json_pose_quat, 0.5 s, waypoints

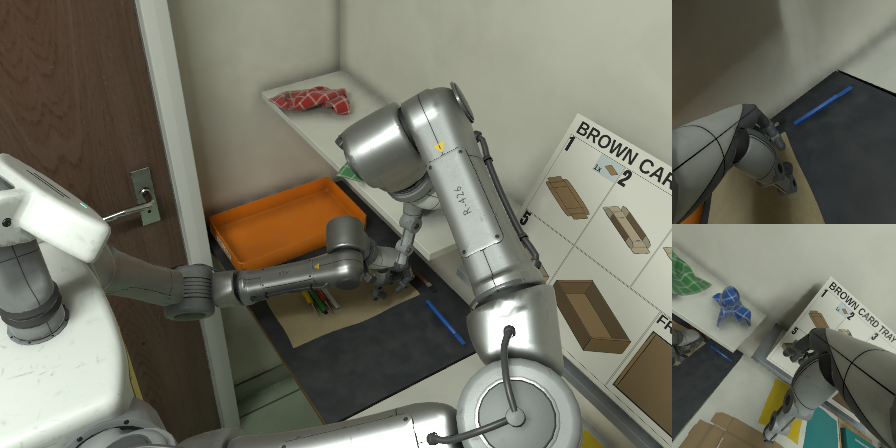R 566 -93 498, 0 0 -100, 100 0 0, 104, tips 9 -10 133, 25 112 135, 7 113 135, -11 113 131. L 723 208 47, 1 1 -100, -100 1 -1, 10, tips 17 -32 122, 18 -70 123, 7 -47 80, -11 -44 71. Base. Camera 96 -624 1108, 39 67 -64, 86 -51 -1
{"right": {"position": [0.566, -0.093, 0.498], "rotation": [0.000, -0.707, -0.707, 0.001], "gripper": 0.104, "thumb": [0.009, -0.010, 0.133], "index": [0.025, 0.112, 0.135], "middle": [0.007, 0.113, 0.135], "ring": [-0.011, 0.113, 0.131]}, "left": {"position": [0.723, 0.208, 0.047], "rotation": [0.005, -0.704, 0.710, -0.001], "gripper": 0.010, "thumb": [0.017, -0.032, 0.122], "index": [0.018, -0.070, 0.123], "middle": [0.007, -0.047, 0.080], "ring": [-0.011, -0.044, 0.071]}, "base": [0.000, 0.000, 0.000]}

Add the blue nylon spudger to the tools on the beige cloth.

{"right": {"position": [0.566, -0.094, 0.498]}, "left": {"position": [0.801, 0.120, 0.031], "rotation": [0.012, -0.704, 0.710, -0.010], "thumb": [0.017, -0.032, 0.123]}}
